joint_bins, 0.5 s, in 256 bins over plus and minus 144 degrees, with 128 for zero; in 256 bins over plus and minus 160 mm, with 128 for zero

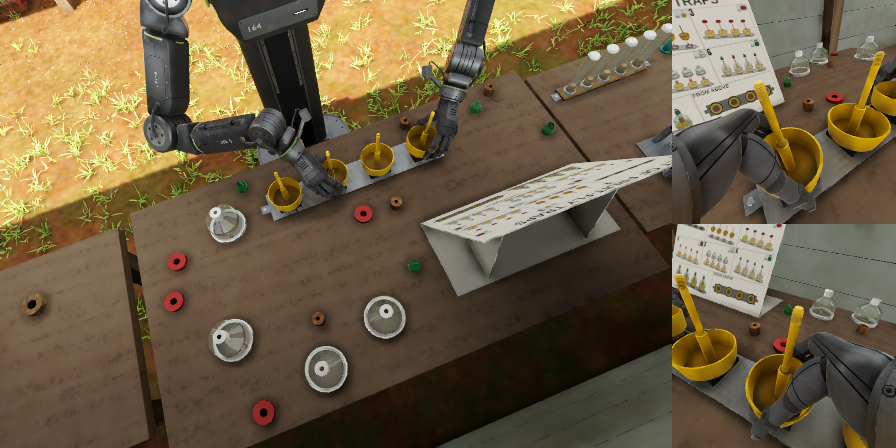R joints 29 32 -49 119 28 -65 67, 468 -11 53, -4 52 -85, 100 7 0, 81, tips 13 -15 102, 18 83 106, 3 79 106, -10 78 102, -23 79 90. L joints 71 76 -98 113 86 -21 33, 468 235 55, -9 -53 -84, -99 16 0, 80, tips 14 12 102, 17 -83 106, 4 -79 105, -11 -77 102, -23 -77 91. Torso joints 691. Base. Camera 915 -108 841, -38 7 -92, 36 93 -8

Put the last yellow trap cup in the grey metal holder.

128 128 128 127 128 129 128 216 128 128 128 128 128 128 128 128 128 128 128 128 128 128 128 128 128 128 127 128 128 128 207 128 128 128 128 128 128 128 128 128 128 128 128 128 128 128 128 128 128 128
